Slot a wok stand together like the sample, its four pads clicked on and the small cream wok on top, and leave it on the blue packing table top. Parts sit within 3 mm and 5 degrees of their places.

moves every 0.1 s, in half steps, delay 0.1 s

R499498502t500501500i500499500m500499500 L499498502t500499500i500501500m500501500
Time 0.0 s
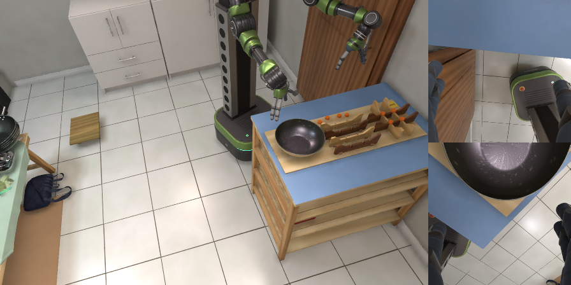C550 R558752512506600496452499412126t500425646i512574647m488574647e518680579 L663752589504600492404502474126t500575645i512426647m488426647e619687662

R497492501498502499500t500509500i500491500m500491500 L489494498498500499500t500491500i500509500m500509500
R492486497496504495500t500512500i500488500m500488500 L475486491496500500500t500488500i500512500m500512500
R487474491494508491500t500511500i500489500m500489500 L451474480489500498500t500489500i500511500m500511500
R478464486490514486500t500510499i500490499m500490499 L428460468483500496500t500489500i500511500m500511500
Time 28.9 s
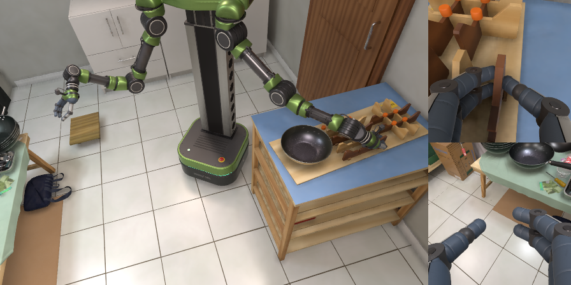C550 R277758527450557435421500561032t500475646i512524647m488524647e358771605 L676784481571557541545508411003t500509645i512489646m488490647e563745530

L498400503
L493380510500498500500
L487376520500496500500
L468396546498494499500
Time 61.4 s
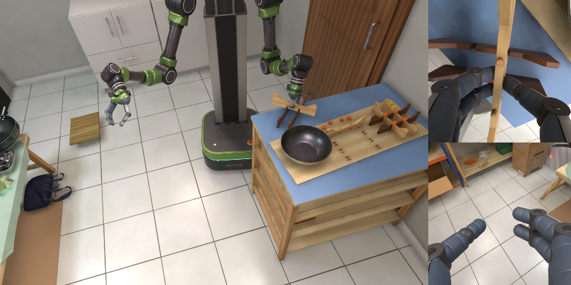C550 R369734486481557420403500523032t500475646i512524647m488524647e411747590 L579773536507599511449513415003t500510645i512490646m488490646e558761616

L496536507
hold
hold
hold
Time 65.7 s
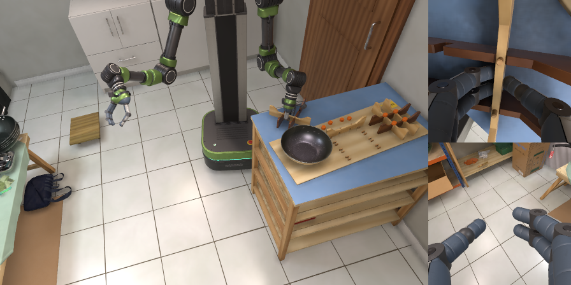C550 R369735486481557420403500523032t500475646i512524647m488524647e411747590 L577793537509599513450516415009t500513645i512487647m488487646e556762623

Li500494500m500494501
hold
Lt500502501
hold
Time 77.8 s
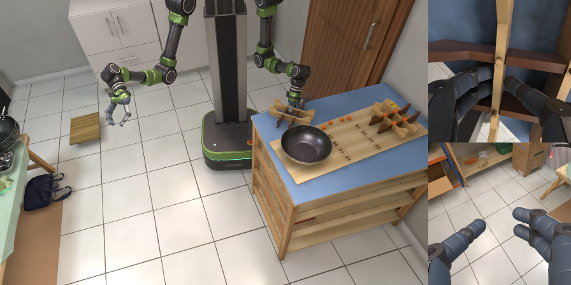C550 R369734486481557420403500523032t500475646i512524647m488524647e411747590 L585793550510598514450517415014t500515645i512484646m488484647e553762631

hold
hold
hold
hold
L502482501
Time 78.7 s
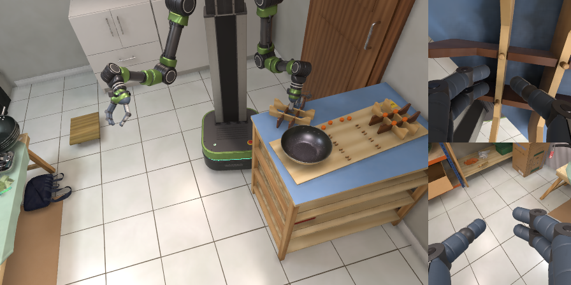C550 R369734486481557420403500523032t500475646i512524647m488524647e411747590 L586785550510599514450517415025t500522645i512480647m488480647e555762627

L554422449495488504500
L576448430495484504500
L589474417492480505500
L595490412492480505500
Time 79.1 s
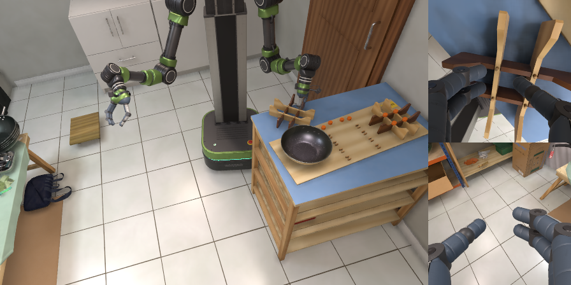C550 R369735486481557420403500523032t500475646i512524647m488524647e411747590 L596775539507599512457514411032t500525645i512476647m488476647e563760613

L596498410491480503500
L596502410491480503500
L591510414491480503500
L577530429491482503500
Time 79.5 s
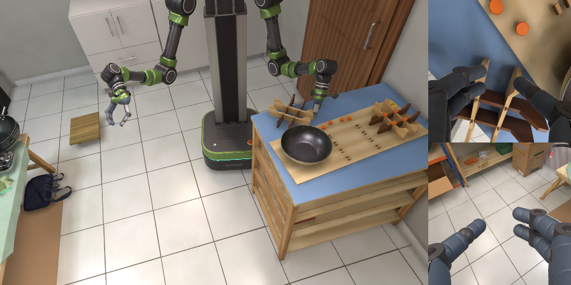C550 R369734486481557420403500523032t500475646i512524647m488524647e411747590 L612775524502600508467508406032t500525645i512476647m488476647e573755601

L557550449
L533556471494492501500
L516550486
L505532496
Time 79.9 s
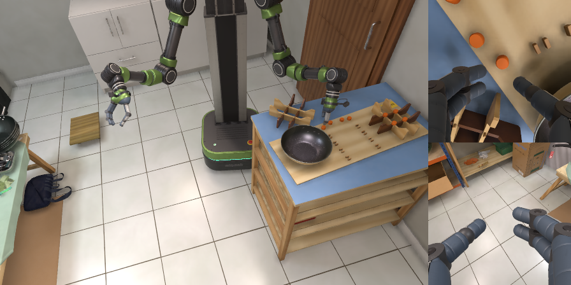C550 R369734486481557420403500523032t500475646i512524647m488524647e411747590 L619783517501600505472505404032t500525645i512476647m488476647e576754598

hold
hold
hold
hold
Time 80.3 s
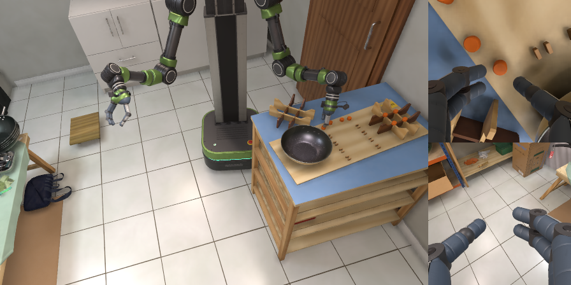C550 R369734486481557420403500523032t500475646i512524647m488524647e411747590 L619785517501600505472505404032t500525645i512476647m488476647e576754598

hold
L501512503
L501526503
L499540502501500498500
L500544500
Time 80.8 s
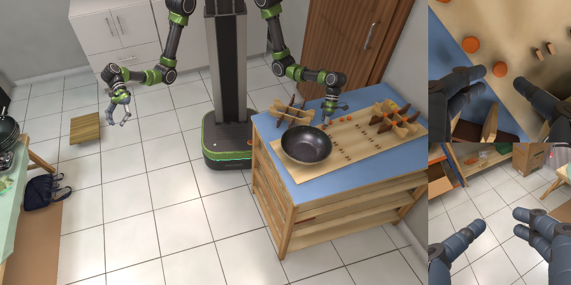C550 R369734486481557420403500523032t500475646i512524647m488524647e411747590 L619788517501600505473505404032t500525645i512476647m488476647e575754599

L500542500
L502534501498500499500
L501522503
hold
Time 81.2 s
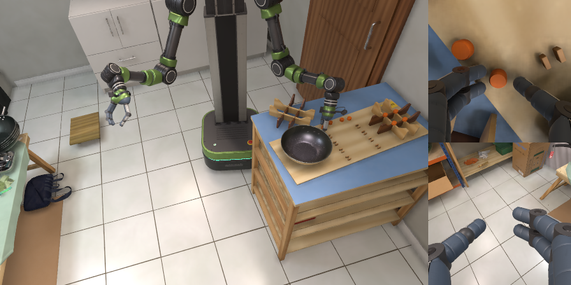C550 R369734486481557420403500523032t500475646i512524647m488524647e411747590 L619795517502600505472505404032t500525645i512476647m488476647e574755600

hold
Lt500497500i500504500m500504500
Lt500496500i500505500m500505500
Li500505500m500505500
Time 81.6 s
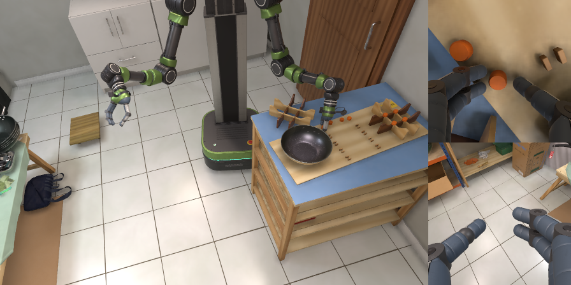C550 R369734486481557420403500523032t500475646i512524647m488524647e411747590 L619795516502600504472504404029t500524645i512479647m488479647e574755600

Lt500496500i500505500m500505500
Lt500496500i500505500m500505500
Lt500496500i500505500m500505500
Lt500495500i500505500m500505500
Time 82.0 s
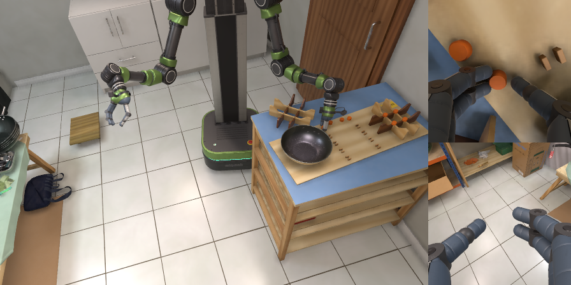C550 R369735486481557420403500523032t500475646i512524647m488524647e411747590 L619795516502600504472504404020t500521645i512484647m488484647e574755600

Lt500495500i500505500m500505500
Lt500495500i500505500m500505500
Lt500499500i500502500m500503500
Lt500495498i500503498m500503498
Lt500490496i500507497m500507497
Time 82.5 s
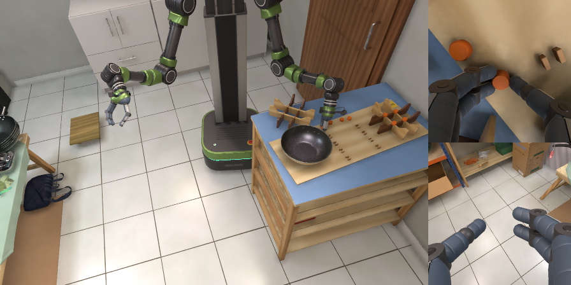C550 R369735486481557420403500523032t500475646i512524647m488524647e411747590 L619794516502600504472504404015t500520646i512488647m488488647e574755600

Lt500486494i500509496m500509496
Lt500487495
hold
Li500509496m500509496
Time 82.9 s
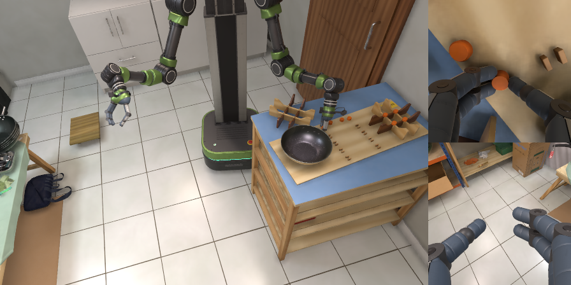C550 R369734486481557420403500523032t500475646i512524647m488524647e411747590 L619795517502600504472505404012t500518644i512488646m488489646e574755600

hold
hold
L501486503
L501466503
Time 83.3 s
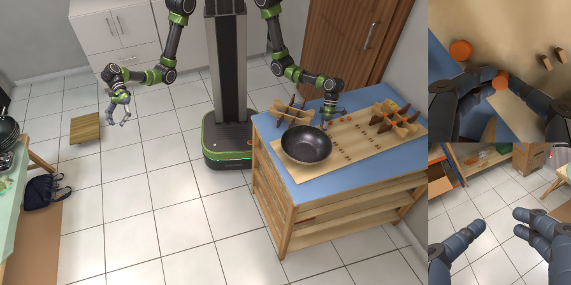C550 R369734486481557420403500523032t500475646i512524647m488524647e411747590 L619795517502600504472505404012t500518644i512489646m488489646e574755600

L499434502
L497412505500502500500
L480404520500510500500
L459410540502520501500
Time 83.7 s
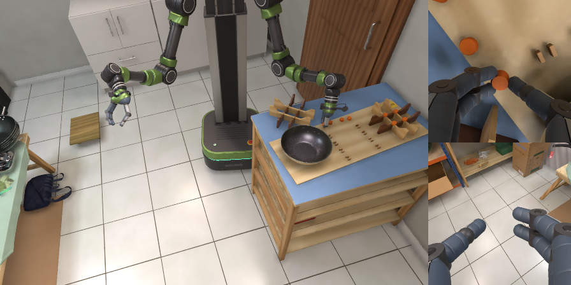C550 R369734486481557420403500523032t500475646i512524647m488524647e411747590 L619785517502600504472505404012t500518644i512489646m488489646e575754599

L436438561502532501500
L421466575502540501500
L410490584502544501500
L407498588500544500500
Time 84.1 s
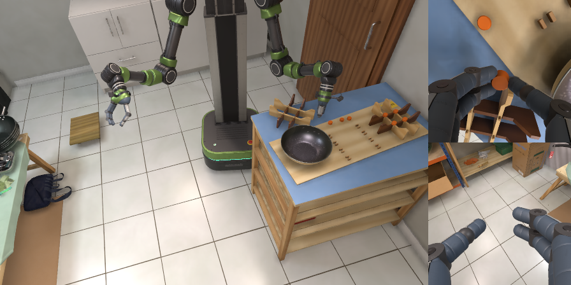C550 R369734486481557420403500523032t500475646i512524647m488524647e411747590 L609775526503600504456505411012t500518644i512489646m488489646e570757605

L407500588502546501500
L407500588502546501500
L407500588502546501500
L409504586501546503500
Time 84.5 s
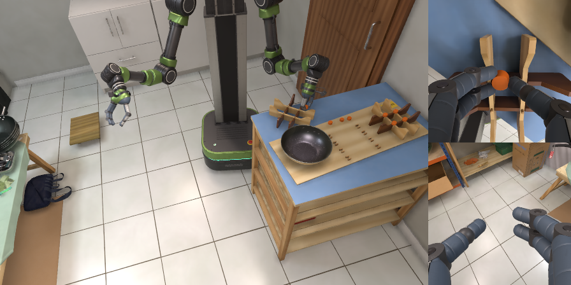C550 R369734486481557420403500523032t500475646i512524647m488524647e411747590 L594775540504600503434506425012t500518644i512489646m488489646e561761617

L418516578501540503500
L432528565501534503500
L455538544502522501500
L476538525502512501500
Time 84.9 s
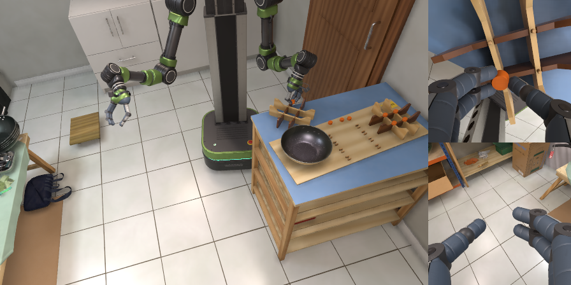C550 R369734486481557420403500523032t500475646i512524647m488524647e411747590 L581777553505600503419505441012t500518644i512489646m488489646e554762628

L491528511
hold
L501506503
hold
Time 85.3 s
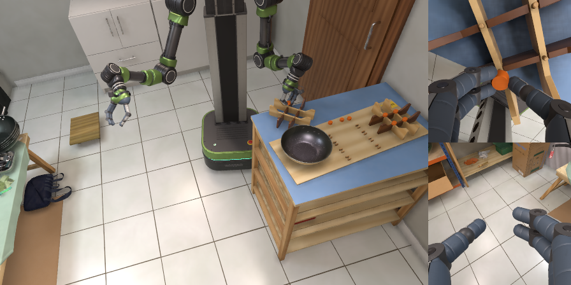C550 R369735485481557420403500523032t500475646i512524647m488524647e411747590 L578782554504600503417505444012t500518644i512489646m488489646e553762631

hold
L503512502
L505522503
L505528503
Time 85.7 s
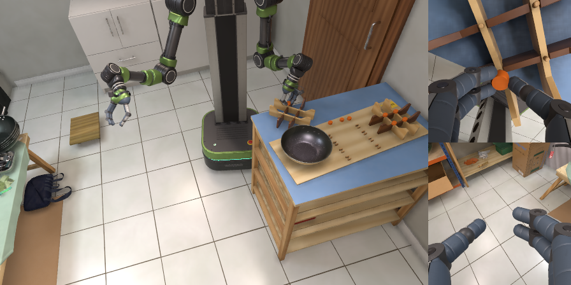C550 R369734486481557420403500523032t500475646i512524647m488524647e411747590 L579783555504600503417505444012t500518644i512489646m488489646e552762631

L503526502t500492497i500507497m500507497
L502518501500502500500t500497499i500502499m500502499
Lt500501500i500499500m500499500
Lt500502500i500498500m500498500
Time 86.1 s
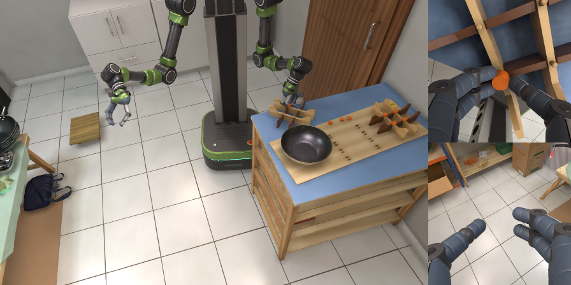C550 R369734486481557420403500523032t500475646i512524647m488524647e411747590 L579787555504600503417505444014t500519644i512488646m488488646e552762633

Lt500503500i500497500m500497500
Lt500504500i500496500m500496500
Lt500507500i500490500m500489500
Lt500505500
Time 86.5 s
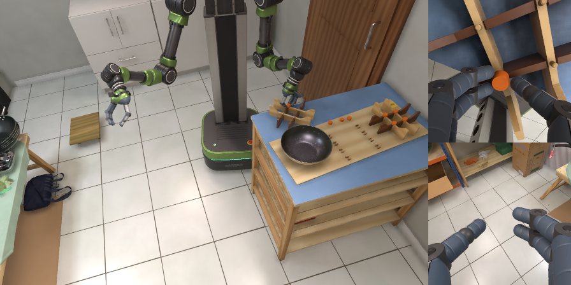C550 R369735486481557420403500523032t500475646i512524647m488524647e411747590 L579787555504600503417505444023t500523645i512483646m488483646e552762632

Lt500502501m500493500
Lt500499501
hold
hold
hold
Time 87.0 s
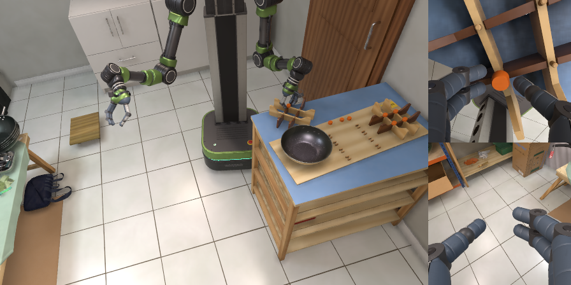C550 R369734486481557420403500523032t500475646i512524647m488524647e411747590 L579787555504600503417505444032t500525646i512476646m488476646e552762633

L501482503
L499466502499500502500
L492460495496500507500
L485470490492500512500
L481488485489498514500
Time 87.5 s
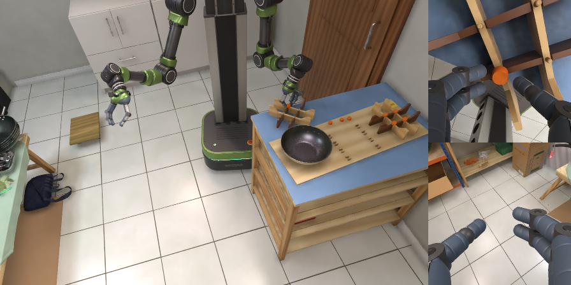C550 R369734486481557420403500523032t500475646i512524647m488524647e411747590 L578782554503600502417503444032t500525646i512476646m488476646e553762631

L478502486487498516500
L485520490
L493532496496500507500
L500538500
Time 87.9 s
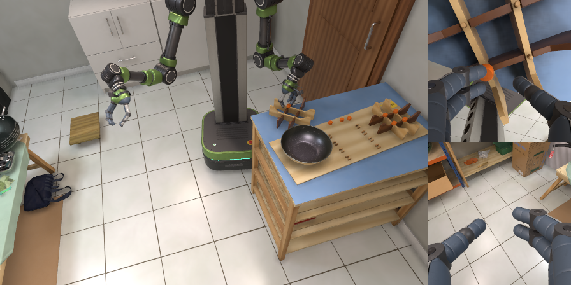C550 R369734486481557420403500523032t500475646i512524647m488524647e411747590 L575783552495600496417494444031t500525646i512476646m488476646e552762632

L502542504i500499501m500499501
L501540503
Li500497503m500497503
Li500495504m500495505
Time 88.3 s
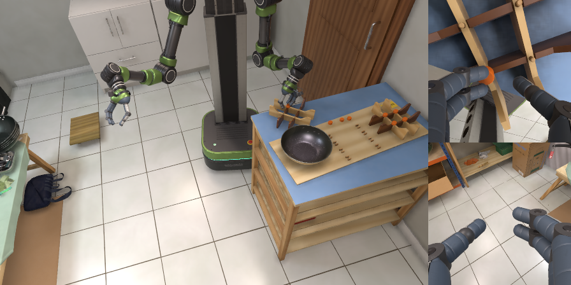C550 R369734486481557420403500523032t500475646i512524647m488524647e411747590 L575784552497600496417495444028t500525646i512480643m488480643e552761633

Li500494505m500494506
L497536501i500493506m500493506
Li500492506m500492507
L497528501i500491506m500491507
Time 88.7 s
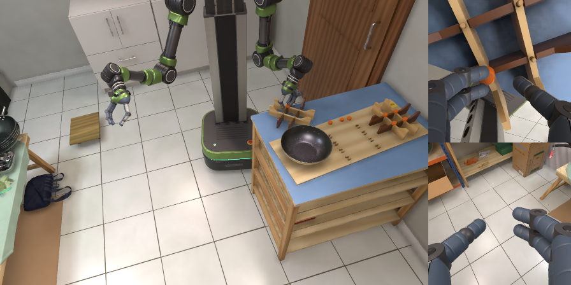C550 R369734486481557420403500523032t500475646i512524647m488524647e411747590 L575784552497600496417496444028t500525646i512480644m488480644e552762632

L497512498i500490506m500490507
L499486497m500489506
L504454498i500490504
L529438488498494503500m500492503
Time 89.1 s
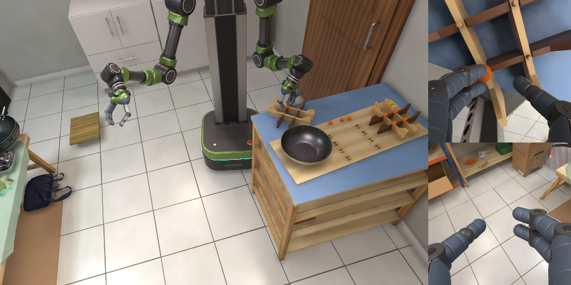C550 R369735485481558421403500523032t500475646i512524647m488524647e411748590 L575782551496600497417495444036t500525646i512472650m488472650e553762631

L564442475500484500500i500501499m500501499
L595464459502474497500i500505497m500505497
L614484450505468496500i500506497m500506496
L622494443505466496500
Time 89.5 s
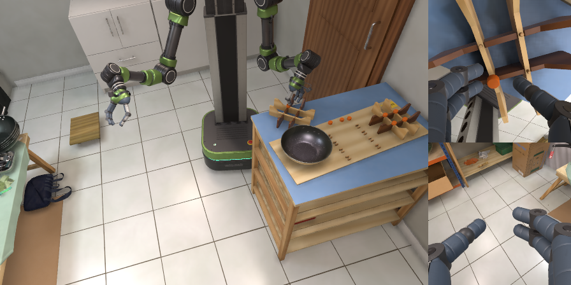C550 R369734486481557420403500523032t500475646i512524647m488524647e410747590 L587774545497600497424496435033t500525646i512475648m488474648e560761620

L625498443506466494500
L625498443506466494500
L622498443506466494500
L620500444504468493500
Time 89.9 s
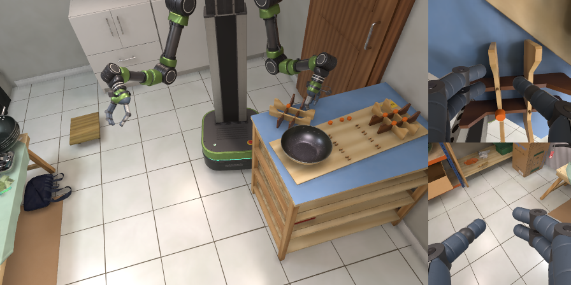C550 R369734486481557420403500523032t500475646i512524647m488524647e411747590 L608774536499600501439500421032t500525646i512476647m488476647e571758608

L620504444504468493500
L608518451504472493500
L585540460503476495500
L557554475500484496500
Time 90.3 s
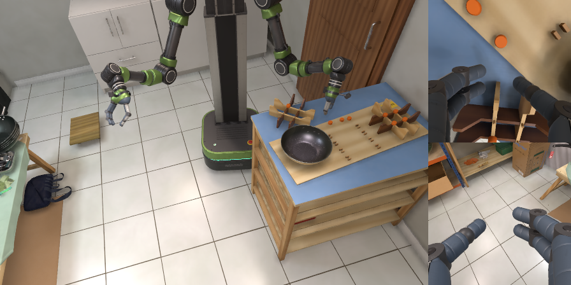C550 R369734486481557420403500523032t500475646i512524647m488524647e411747590 L626777527501600504453504412032t500525646i512476647m488476647e580753600

L530556486
L512542496499496497500
hold
L499510502
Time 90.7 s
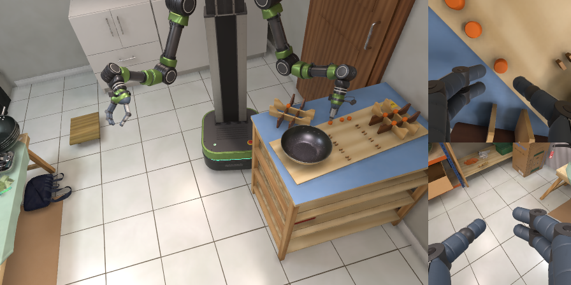C550 R369734486481557420403500523032t500475646i512524647m488524647e411747590 L630784525502600505456505410032t500525646i512476647m488476647e581753600

hold
hold
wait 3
L502512501
L502526501
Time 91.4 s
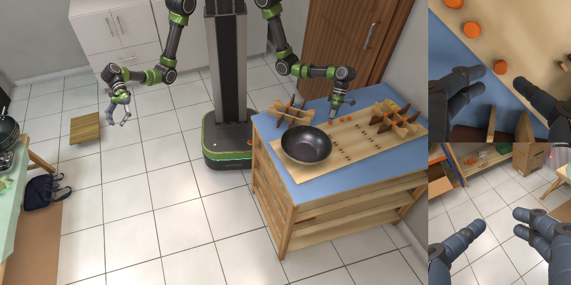C550 R369734486481557420403500523032t500475646i512524647m488524647e411747590 L630785525502600504456505410032t500525646i512476647m488476647e581753600

L500540500
L500546500
L499542502
L499534502
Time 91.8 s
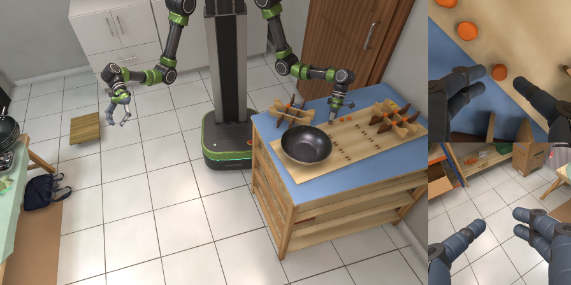C550 R369734486481557420403500523032t500475646i512524647m488524647e411747590 L630791525502600504456505410032t500525646i512476647m488476647e580754601

L499522502
hold
hold
L501502503t500496500i500505500m500504500
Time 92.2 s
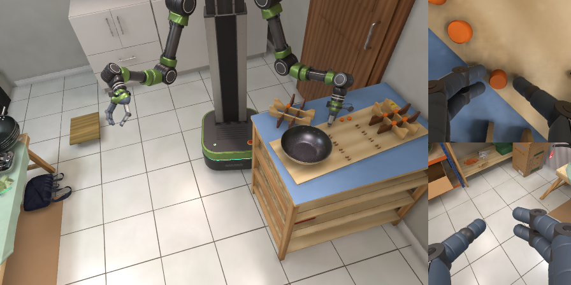C550 R369734486481557420403500523032t500475646i512524647m488524647e411747590 L630795525502600504456505410032t500524645i512476647m488476647e579754601

Lt500495500i500506500m500505500
Li500506500
Lt500495500i500506500m500505500
Lt500495500i500506500m500505500
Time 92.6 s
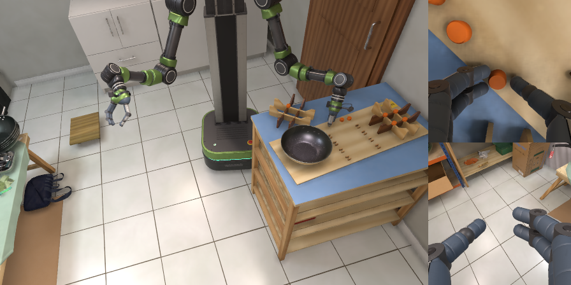C550 R369735486481557420403500523032t500475646i512524647m488524647e411747590 L630795525502600504456505410022t500520645i512482647m488481647e579754601

Lt500495500i500506500m500505500
Lt500495500i500506500m500505500
Lt500499500i500501500m500505500
Lm500505500
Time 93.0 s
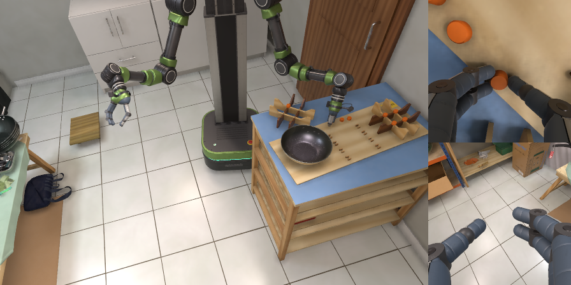C550 R369734486481557420403500523032t500475646i512524647m488524647e411747590 L630794525502600504456504410015t500518646i512486648m488485647e579754601

Lt500494498i500505498m500503499
Lt500489496i500510496m500505497
Lt500485494i500512495m500508496
Li500511496m500509496
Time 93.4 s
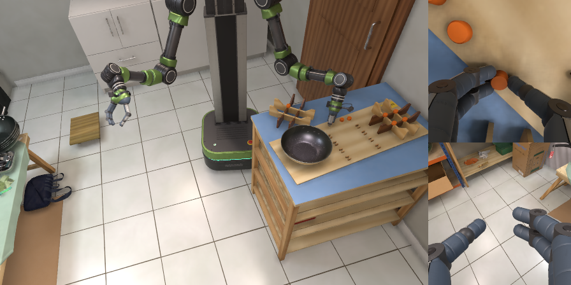C550 R369734486481557420403500523032t500475646i512524647m488524647e411747590 L630795525502600504456505410013t500516645i512488647m488486646e579754601

hold
hold
L501482503
L501462503
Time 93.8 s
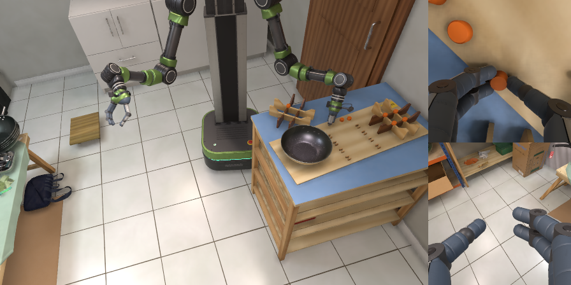C550 R369734486481557420403500523032t500475646i512524647m488524647e411747590 L630794525502600505456505410012t500516645i512488647m488486646e579754601

L500430500
L493406503500502500500
L467404510500508500500
L435416520500514500500
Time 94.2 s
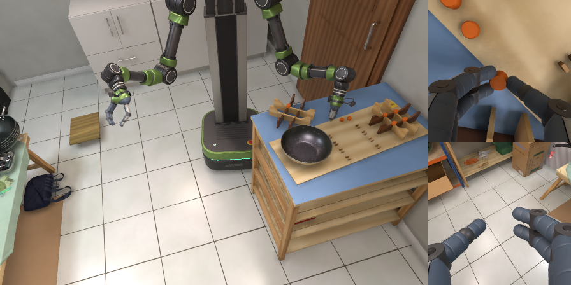C550 R369734486481557420403500523032t500475646i512524647m488524647e411747590 L629782525502600504455505411012t500516645i512488647m488486646e580753599

L403444528500520500500
L383470534500524500500
L372490536502526501500
L367498536502528501500
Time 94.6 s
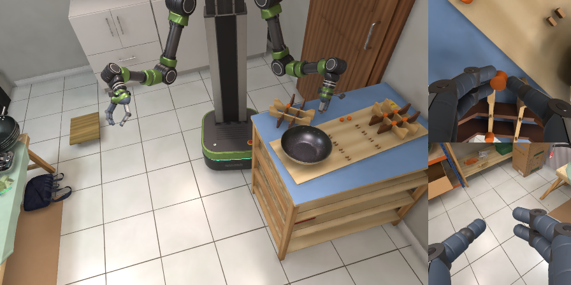C550 R369734486481557420403500523032t500475646i512524647m488524647e411747590 L611775530504600504444505417012t500516645i512488647m488486646e572757604

L366500537502528501500
L369500537499528502500
L368500538501528503500
L371502538501528503500
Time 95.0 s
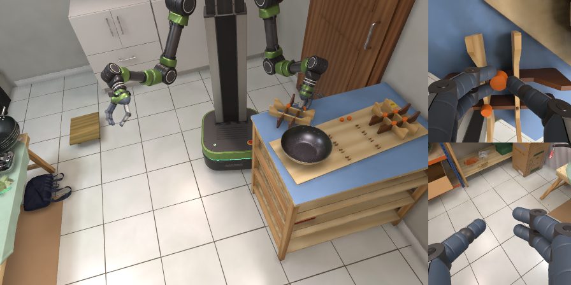C550 R369734486481557420403500523032t500475646i512524647m488524647e411747590 L589775536504600503432505427012t500516645i512488647m488486646e563760613

L383514534502524501500
L401528529500520500500
L435538520499514502500
L465538510
